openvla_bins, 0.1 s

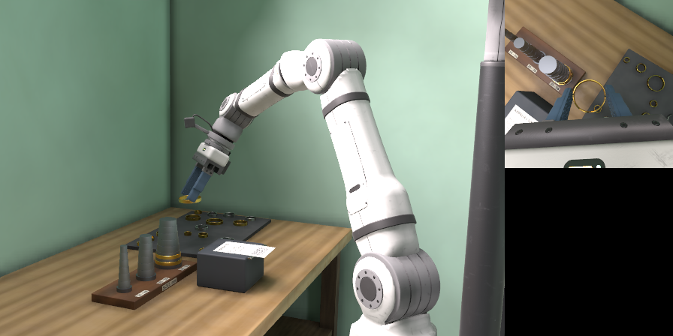R -147 60 1446, -50 86 -2, -32 -17 93, 52. Base. Camera 465, 2 -99 -17

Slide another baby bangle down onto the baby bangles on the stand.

121 130 112 128 127 127 103 128 128 128
